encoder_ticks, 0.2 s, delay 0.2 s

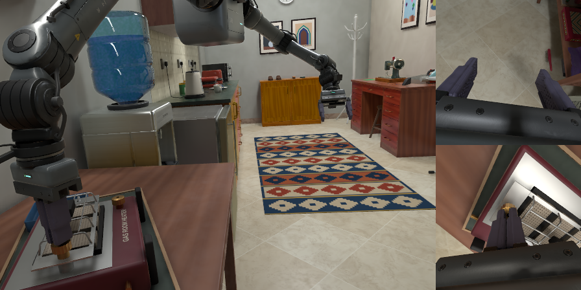R joints -38 93 -69 53 21 38 23, 2 -839 136, 0 0 -100, -99 16 0, 6. L joints 44 55 -78 98 -33 9 -143, 443 139 140, 14 -73 -67, -99 -17 -3, 94. Torso joints 529. Base. Camera 403 -1167 378, -33 91 -25, 94 32 -8
1621,3106,1266,2646,2282,2482,2313,6,2553,2671,1158,3159,1668,2146,421,94,529,0,0,2048

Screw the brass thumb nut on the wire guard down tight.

1572,3106,1309,2645,2291,2477,1697,8,2553,2671,1158,3159,1668,2147,421,94,529,0,0,2048
